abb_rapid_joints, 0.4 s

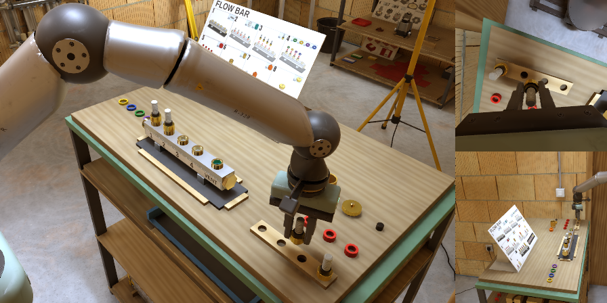R joints 31 44 -7 77 5 59 -63, 546 -355 87, 0 0 -100, -42 91 0, 27. Torso joints 541. Base. Camera 84 -653 668, 55 59 -59, 74 -67 2
MoveAbsJ [30.9,43.5,-6.7,77.4,5.3,59.2,-63.0], vmax, fine, tool0;
g_MoveTo 26.7;
Set_torso [541.3];
Set_base [0.0,0.0,0.0];

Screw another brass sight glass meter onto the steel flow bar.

MoveAbsJ [30.3,34.5,4.7,87.2,-3.2,58.4,-96.1], vmax, fine, tool0;
g_MoveTo 0.5;
Set_base [0.0,0.1,0.0];
